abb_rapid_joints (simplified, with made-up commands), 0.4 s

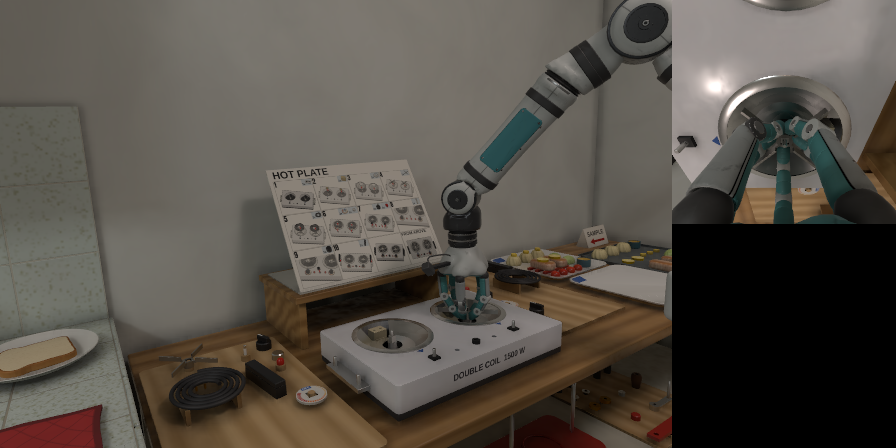R joints -31 36 103 -2 42 86, 516 269 72, 0 -3 -100, 59 -81 2, 20, tips 0 -9 146, 10 -2 147, 11 15 146, -16 21 147, -16 -5 147. Torso joints 694. Base. Camera -155 960 446, 86 -49 -18, -50 -86 -5
MoveAbsJ [-31.1,35.7,103.3,-2.0,41.9,86.4], v10, fine, tool0;
g_MoveTo 20.0;
Set_thumb [0.0,-9.0,146.4];
Set_index [10.2,-1.9,147.2];
Set_middle [10.9,14.5,146.4];
Set_ring [-16.2,21.3,147.3];
Set_little [-15.6,-5.3,146.7];
Set_torso [693.8];
Set_base [0.0,0.0,0.0];

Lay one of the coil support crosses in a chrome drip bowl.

g_MoveTo 32.4;
Set_thumb [0.0,-18.9,145.5];
Set_index [18.8,-5.1,146.2];
Set_middle [15.4,21.2,145.3];
Set_ring [-19.7,27.0,146.2];
Set_little [-23.2,-8.2,145.6];
Set_base [-0.1,0.1,0.0];
